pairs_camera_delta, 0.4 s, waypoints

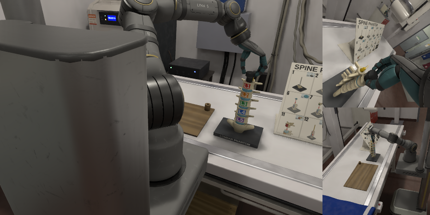R 314 -125 762, -1 88 47, 94 17 -29, 29, tips 16 19 105, 20 61 106, 5 61 105. Base. Camera 515, 1 -88 -47

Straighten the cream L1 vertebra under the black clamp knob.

position x=-20 y=-42 z=-46 rotation rx=+0.0 ry=+0.0 rz=+0.0 grip=+15 thumb thumb_x=-3 thumb_y=-9 thumb_z=+0 index index_x=-1 index_y=+7 index_z=+0 middle middle_x=+1 middle_y=+7 middle_z=+0 | base forward=+0 left=+0 turn_left=+0.0
